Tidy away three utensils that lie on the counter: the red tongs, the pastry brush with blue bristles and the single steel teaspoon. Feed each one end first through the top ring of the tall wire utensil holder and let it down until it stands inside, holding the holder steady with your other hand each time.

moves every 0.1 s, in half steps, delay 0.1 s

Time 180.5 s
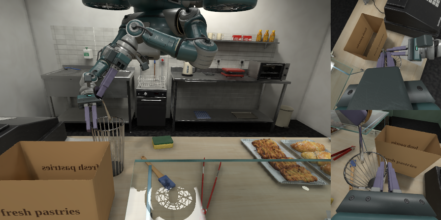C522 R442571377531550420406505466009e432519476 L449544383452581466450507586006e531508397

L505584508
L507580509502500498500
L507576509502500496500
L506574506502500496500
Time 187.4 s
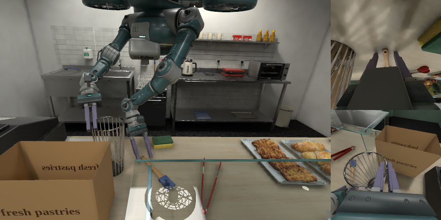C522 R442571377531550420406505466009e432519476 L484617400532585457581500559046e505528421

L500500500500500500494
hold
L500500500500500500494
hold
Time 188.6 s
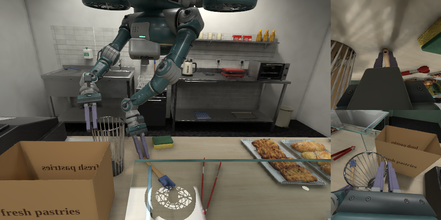C522 R442571377531550420406505466009e432519476 L483617400531585457581500559017e505528421

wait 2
L508474505506496500500e515484467
L513446511512490501500
L523424516520480504500
L524414524526474504500
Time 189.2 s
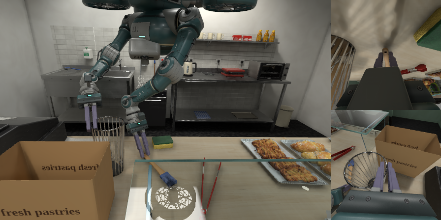C522 R443571377531550420406505466009e432519476 L485611401532587461579498562017e508525415

L514406521530472506500
L500406520533470511500
L487408515533470515500
L477408510533472517500
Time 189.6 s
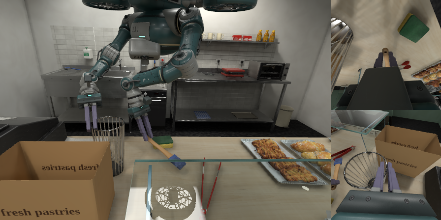C522 R442571377531550420406505466009e432519476 L487592406531594487566489575017e519516403

L468406503531476518500
L464404499528478522500
L460406495526480524500
L461406489526482526500
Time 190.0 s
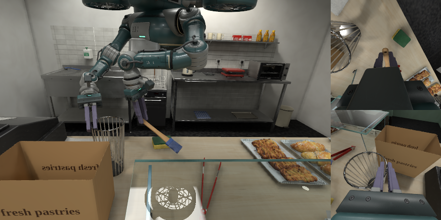C522 R442571377531550420406505466009e433519476 L481572407517598513554480582017e526508397

L459404487524484530500
L461404485522486532500
L461406483519488534500
L461406481517490535500e521470492
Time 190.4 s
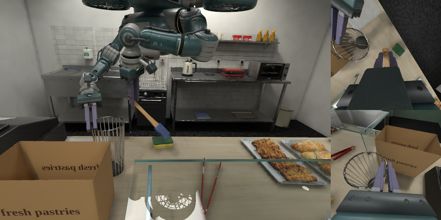C522 R442571377531550420406505466009e432519476 L473554405497596529549476584017e531501394

L463404481515492537500e521474494
L466404479513494539500e520478496
L466410479511496543500
L464414479508498545500
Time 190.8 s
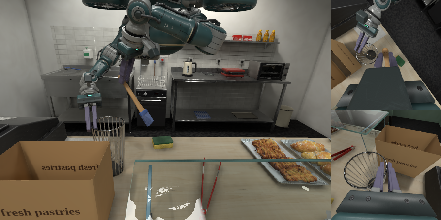C522 R442571377531550420406505466009e432519476 L464532400467585540549480585017e535496393

L460430477506502547500
L456446474502504546500
L458480477501502536500
L464508479500502524500
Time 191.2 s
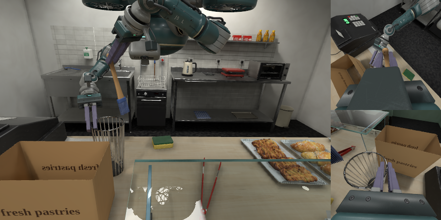C522 R442571377531550420406505466009e432519476 L456516395441567544555494584017e537496393

L479514488499502512500
L492506495498500504500
hold
hold
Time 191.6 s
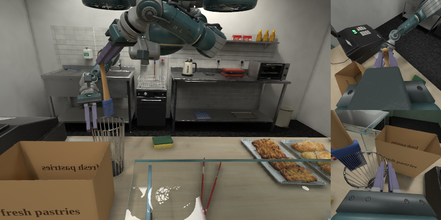C522 R442571377531550420406505466009e432519476 L451517392434560545556500583017e535499394

L500526502
L500552502
L498570502
L498578500
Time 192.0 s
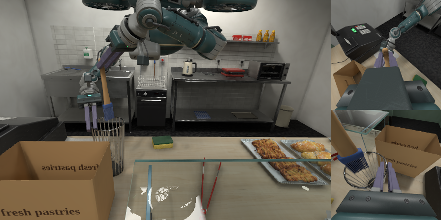C522 R442571377531550420406505466009e432519476 L451522392434560544556500583017e535501395

L498582500
L500578500
L500572502
L500570502
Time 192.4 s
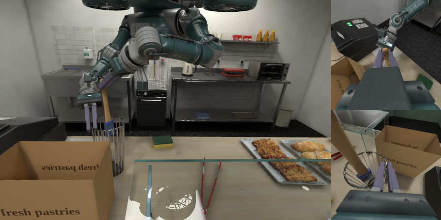C522 R442571377531550420406505466009e432519476 L450539392434560545556500583017e535507397

L498566502e491518509
L498562500e489516509
L500556500e487516509
L500550500e487516509
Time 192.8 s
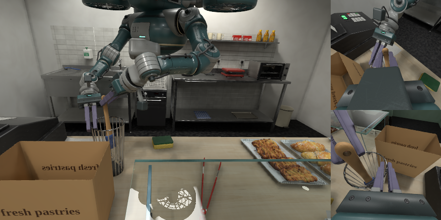C522 R442571377531550420406505466009e432519476 L450553392434560545556500583017e533512400

L500546500
L500542500
L500538502
L500534500
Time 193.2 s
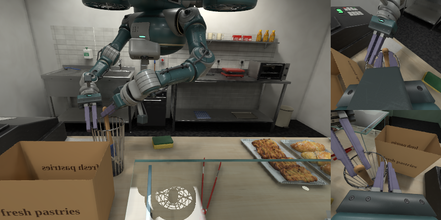C522 R442571377531550420406505466009e432519476 L450563393434560544556500583017e530515402

L500522500
hold
L500500500
hold
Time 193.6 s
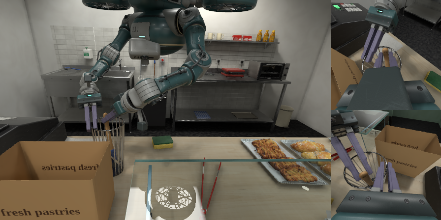C522 R442571377531550420406505466009e432519476 L450568393434560544556500583017e528517403

L500500500
L500504500
L500508500
L500510500
L500512500
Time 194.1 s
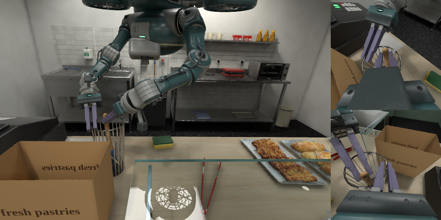C522 R442571377531550420406505466009e432519476 L450569393434560544556500583017e528517403

L500512500
L500510502
L500510500
L500510500
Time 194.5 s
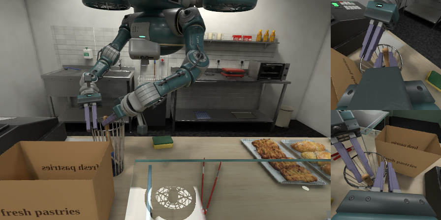C522 R442571377531550420406505466009e432519476 L449571393434560544556500583017e527518404

R500500500500500500500 L502500500
hold
hold
hold
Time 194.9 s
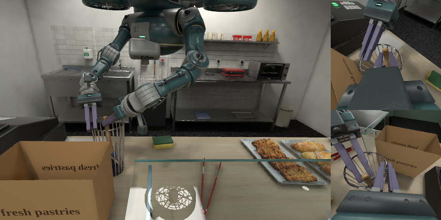C522 R442571377531551420406505466009e432519476 L450571393434560544556500583017e527518404

hold
hold
L500500500500500500511
hold
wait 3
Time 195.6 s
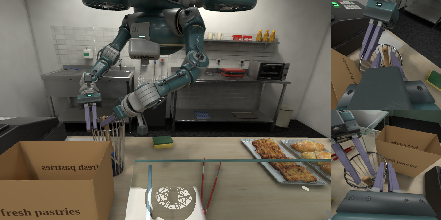C522 R442571377531551420406505466009e432519476 L450571393434560544556500583028e527518404

hold
L515478489
L530460480
L523468484
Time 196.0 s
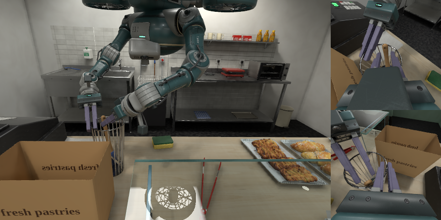C522 R442571377531550420406505466009e432519476 L451570392434560544556500583028e528517403

Le504504502
L500498500500500500540
L521482488492500501540e522504506
L551460466481502507540e554488500
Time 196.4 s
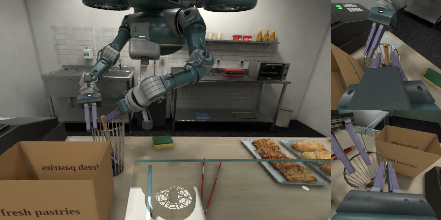C522 R442571377531551420406505466009e432519476 L454566390434560544556501583028e531517403

L574466454465502511540
L580492454451504514540
L581522462445504512540
L583540468441504507533
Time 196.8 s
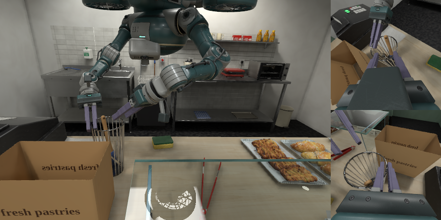C522 R442571377531551420406505466009e432519476 L467560382430565530556524579048e546514404

L586550477442506501500
L587554485444508496500
L591558491449510488500
L594560497451512484500
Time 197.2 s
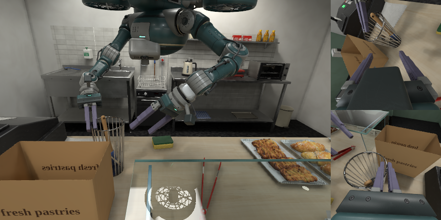C522 R442571377531551420406505466009e432519476 L483568376429570507557553562079e563509412

L598558506453514480500
L601556512454516476500
L601552514458516473500
L603550520460516469500e528464520
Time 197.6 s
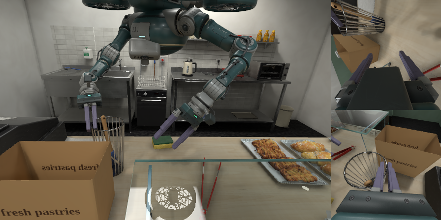C522 R442571377531551420406505466009e432519476 L505581377438577484571563531080e573504420

L598544524463518467500e523464514
L588536527466520467500
L586530527471522466500
L596530530469524459500
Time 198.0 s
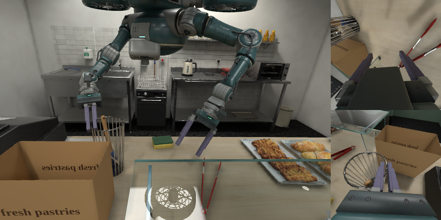C522 R442571377531551420406505466009e432519476 L523590381451582470585552507080e579499426

L596530532467526455500
L590530533470526453500
L574528528475526458500
L551526516481520466500
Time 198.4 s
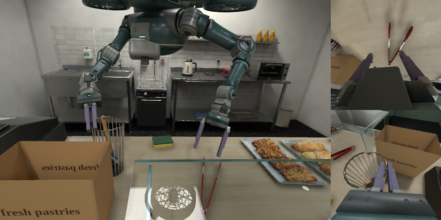C522 R442571377531551420406505466009e432519476 L543596387470586458595524481080e582505446

L529522508486514477500
hold
hold
L500500498500500498500
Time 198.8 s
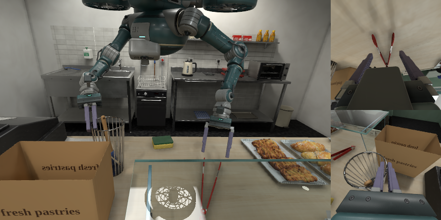C522 R442571377531551420406505466009e432519476 L552601390482585450594500467080e580509454

hold
L500500500
L498508498
L493526489
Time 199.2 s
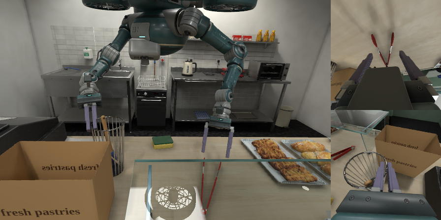C522 R442571377531551420406505466009e432519476 L552601390483585450594499467080e580509454

L487540481500502500500
L487548481
L489548483
L493546487
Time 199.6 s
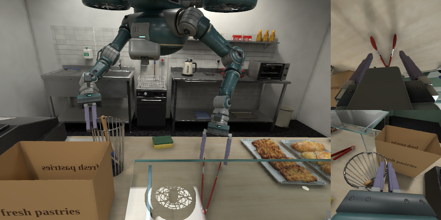C522 R442571377531551420406505466009e432519476 L550608387482585450594499466080e576515450

L497536492
L498518496
hold
hold
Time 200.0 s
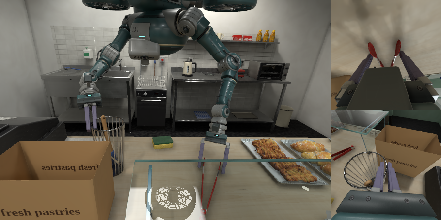C522 R442571377531551420406505466009e432519476 L549616385482585450594499466080e572521446

L502500500500500500460
L502500500500500500460
L500500500500500500460
hold
